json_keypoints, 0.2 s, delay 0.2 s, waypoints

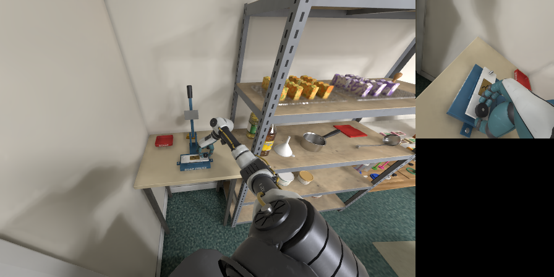R 494 -469 57, -1 0 -100, 65 76 -1, 29, tips 15 24 124, 24 68 125, 6 69 125, -10 42 56, -22 42 51. Base. Head -44 38. Camera 61 -66 658, 56 -54 -63, -69 -72 1
{"arm": {"points": [494.8, -469.4, 177.5, 477.9, -488.0, 57.6, 509.6, -450.8, 57.4], "thumb": [15.1, 24.5, 124.1], "index": [24.2, 68.0, 125.4], "middle": [5.7, 68.6, 124.8], "ring": [-9.9, 42.1, 55.8], "little": [-22.3, 41.8, 51.4]}, "base": [0.0, 0.0, 0.000], "head": [-0.764, 0.662]}

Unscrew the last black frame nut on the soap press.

{"arm": {"points": [494.3, -468.4, 178.0, 467.5, -471.2, 58.1, 519.6, -463.7, 57.9], "thumb": [15.4, 22.6, 124.0], "index": [24.0, 70.3, 125.4], "middle": [5.7, 71.1, 124.8], "ring": [-9.9, 40.6, 59.8], "little": [-21.8, 40.3, 53.9]}, "base": [0.4, 0.1, 0.001], "head": [-0.757, 0.662]}
